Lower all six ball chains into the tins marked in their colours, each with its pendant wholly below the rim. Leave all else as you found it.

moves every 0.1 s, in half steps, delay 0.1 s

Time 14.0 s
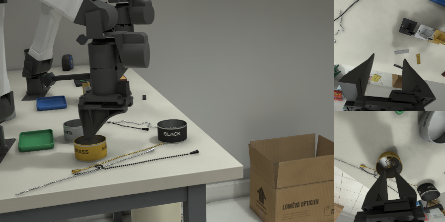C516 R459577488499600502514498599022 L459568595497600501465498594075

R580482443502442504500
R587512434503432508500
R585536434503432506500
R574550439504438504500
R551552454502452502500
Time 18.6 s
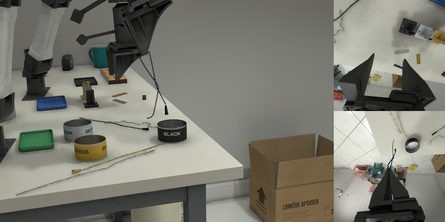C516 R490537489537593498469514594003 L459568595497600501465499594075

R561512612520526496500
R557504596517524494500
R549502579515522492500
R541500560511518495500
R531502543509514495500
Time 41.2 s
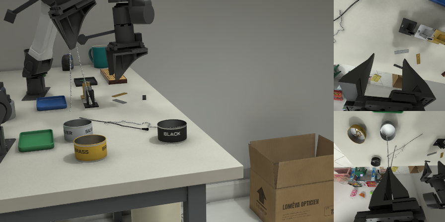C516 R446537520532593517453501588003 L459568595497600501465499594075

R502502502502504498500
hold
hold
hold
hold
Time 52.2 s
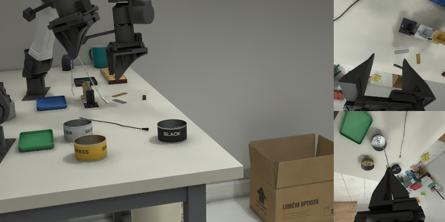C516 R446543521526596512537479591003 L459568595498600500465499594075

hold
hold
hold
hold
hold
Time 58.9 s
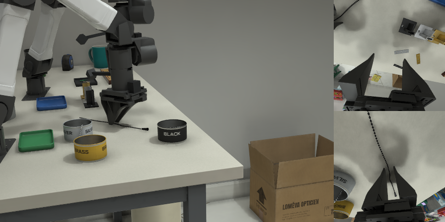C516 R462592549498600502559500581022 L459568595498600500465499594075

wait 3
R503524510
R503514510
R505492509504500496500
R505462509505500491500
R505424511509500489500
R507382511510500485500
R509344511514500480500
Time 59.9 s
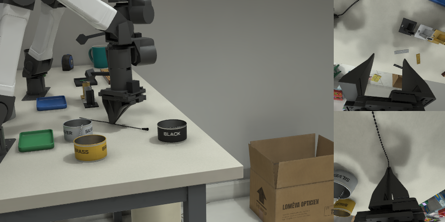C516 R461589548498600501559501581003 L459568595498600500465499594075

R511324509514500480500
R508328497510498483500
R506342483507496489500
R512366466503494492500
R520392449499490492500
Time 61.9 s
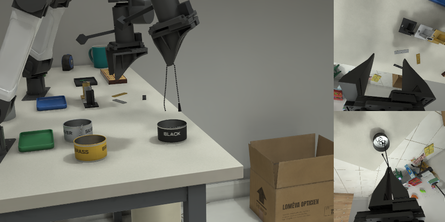C516 R503548514530595504535485593003 L459568595498600500465499594075

hold
hold
hold
hold
hold
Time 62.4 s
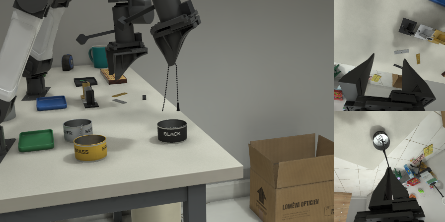C516 R503548513531595504533485593003 L459568595498600500465499594075

hold
hold
hold
hold
hold
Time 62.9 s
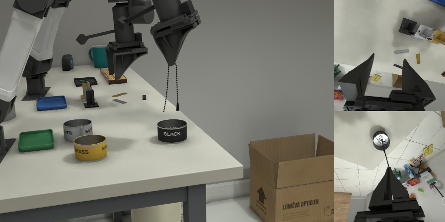C516 R503548513531595505533485593003 L459568595498600500465499594075

hold
hold
hold
hold
hold
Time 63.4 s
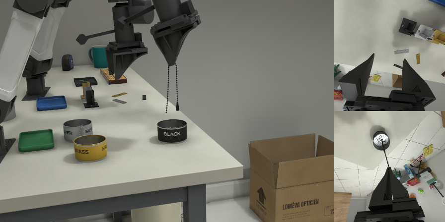C516 R503548513531595505533485593003 L459568595498600500465499594075

hold
hold
hold
R508514497
R506524499500500504500
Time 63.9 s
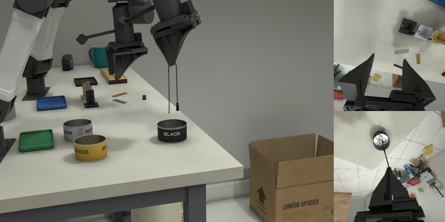C516 R503548513531595505533485593003 L459568595498600500465499594075

R506546499501500510500
R502574502500500518500
R500608504499500526500
R499636506500500534500
R497650508498500536500
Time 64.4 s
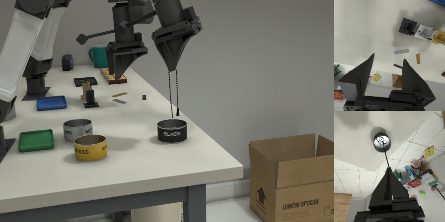C516 R503555513525597504534488593003 L459568595498600500465499594075

R497648508498500536500
R495634509500502532500
R497616508499502528500
R495590511500502520500
R495568511502502516500
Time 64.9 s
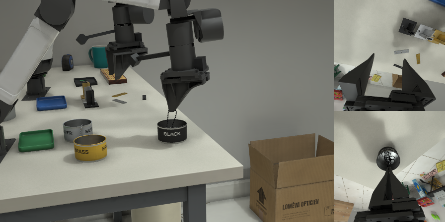C516 R502578514504600502536497593003 L459568595498600500465499594075

R497546510
hold
hold
R497520508
hold
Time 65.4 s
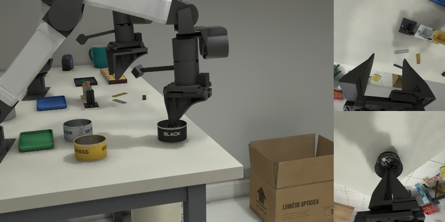C516 R502583514500600502536498593003 L459568595498600500465499594075

hold
R497520506500500504515
hold
hold
hold
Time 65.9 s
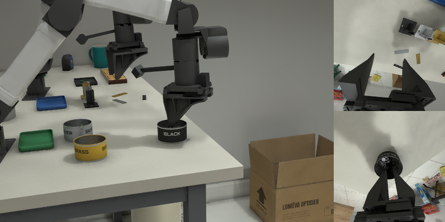C516 R502583514501600502536498593018 L459568595498600500465499594075

R495518507
R495506507
R495490507500500502500
R489462507502502498500
R481430508501506494500
R459416509501516492500
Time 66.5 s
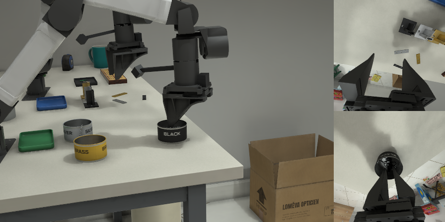C516 R501583514499600502536498593018 L459568595498600500465499594075

R430416508501528490500
R394432506501542494500
R366462507500554500500
R356486506500562504500
R358498508500568504500
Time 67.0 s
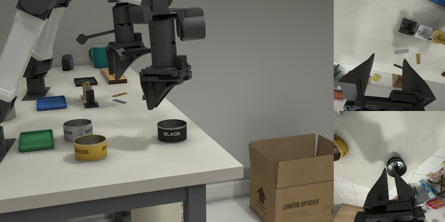C516 R487572514502600502549497587018 L459568595498600500465499594075

R362498508498572502500
R368494507498572500500
R382494507498568500500
R396496506500560500500
R422498505500546502500
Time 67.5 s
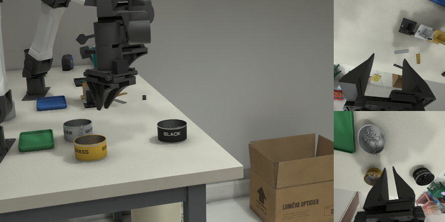C516 R457572514498600502579501561018 L459568595498600500465499594075

R444500504500532502500
R466500506
R481502506500512502500
R489502505
hold
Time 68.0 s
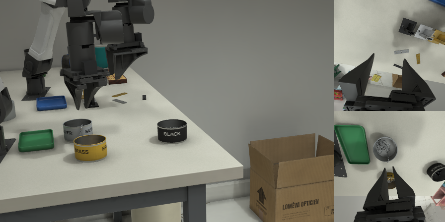C516 R449571514498600502588501547018 L459568595498600500465499594075

hold
R492510503
R493520505500504502500
R493534505
R497542508500506500500
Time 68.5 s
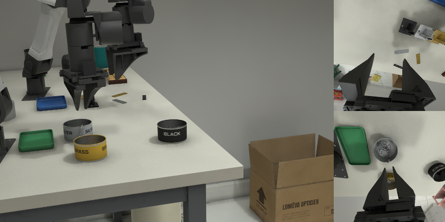C516 R448572514497600502589502546018 L459568595498600500465499594075

R501548508500506498500
R505550507
R507546507
R509538505
R509530505
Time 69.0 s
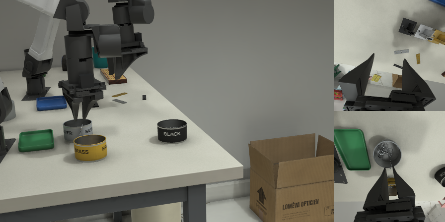C516 R447580515496600502590503544018 L459568595498600500465499594075

R506522503
R504518504500502500500
hold
hold
R498514502500502502488
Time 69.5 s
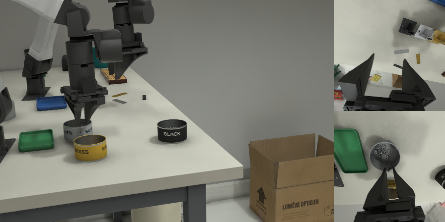C516 R448582515498600502590501544018 L459568595498600500465499594075

hold
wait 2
R498510502
R498500504500500502500
R497482506500496502500
R495450511500492502500
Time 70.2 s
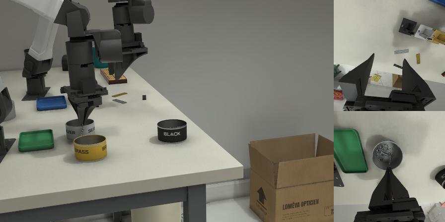C516 R448582515498600502590501544003 L459568595498600500465499594075

R494422515500486502500
R492408521500480500500
R484416522500474500500
R470440523500470502500
R464462520500470504500
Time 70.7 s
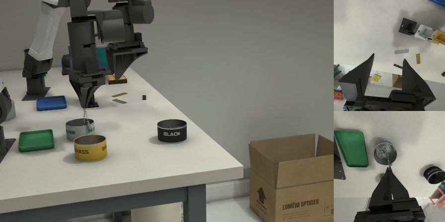C516 R449570518499600502586500551003 L459568595498600500465499594075

R468478518498472504500
R476482515500476502500
R487484512500480498500
R495486509
R499486506502490496500
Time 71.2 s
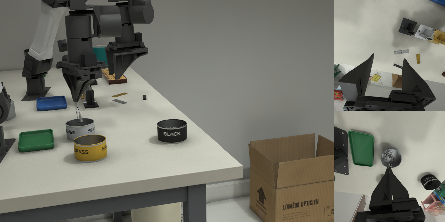C516 R444568521495600501578503563003 L459568595498600500465499594075

hold
hold
hold
hold
hold
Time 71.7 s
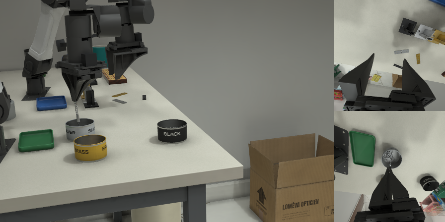C516 R443568521495600501577504564003 L459568595498600500465499594075

hold
R506498503
R510510501
R514534500
R516562498502500496500
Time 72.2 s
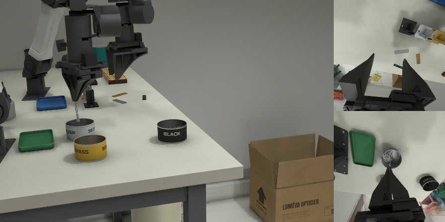C516 R444568521496600501577502564003 L459568595498600500465499594075

R510588497500500498500
R508598497
R512584499500502496500
R516564498
R518540500
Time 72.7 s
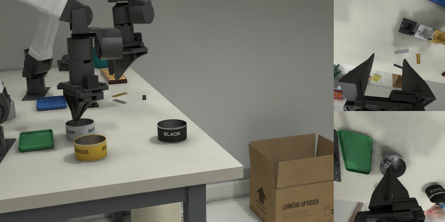C516 R443583521494600501577504564003 L459568595498600500465499594075

hold
hold
hold
hold
hold
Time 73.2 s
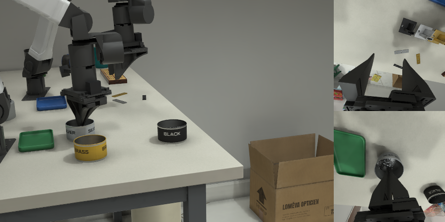C516 R446584521498600502577500564003 L459568595498600500465499594075

hold
hold
hold
hold
hold
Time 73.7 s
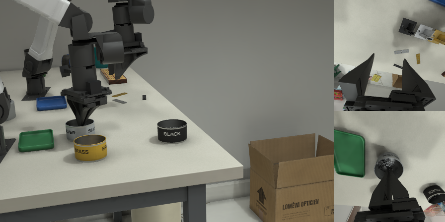C516 R446584521498600502577500564003 L459568595498600500465499594075

R497510494498502502519
hold
hold
hold
hold
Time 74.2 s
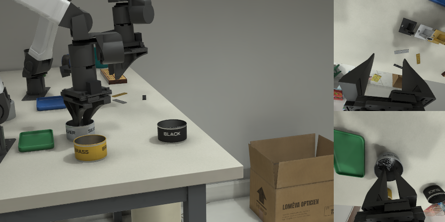C516 R446584521498600502577500564022 L459568595498600500465499594075

R495500494
R495484494
R495452494500502500500
R497412494
R506376495501502494500
R506356495503500492500
R493372493
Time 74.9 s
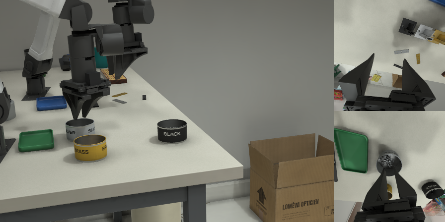C516 R446577521499600502577499564022 L459568595498600500465499594075

R479404490500500504500
R471440489
hold
R479480492499500506500
hold
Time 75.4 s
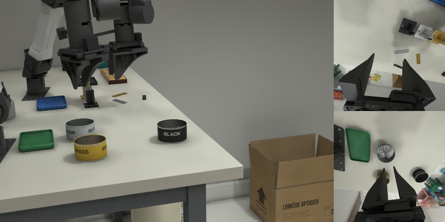C516 R446560521501600503577498563022 L459568595498600500465499594075

hold
hold
hold
R504488500
hold
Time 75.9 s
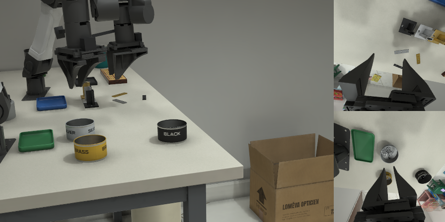C516 R445560520499600502577500563022 L459568595498600500465499594075

hold
hold
hold
hold
hold
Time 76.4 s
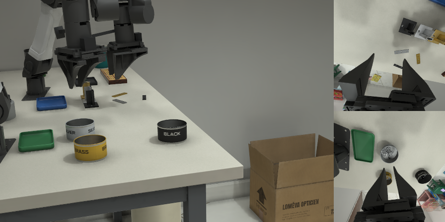C516 R445560520499600502577500563022 L459568595498600500465499594075

done
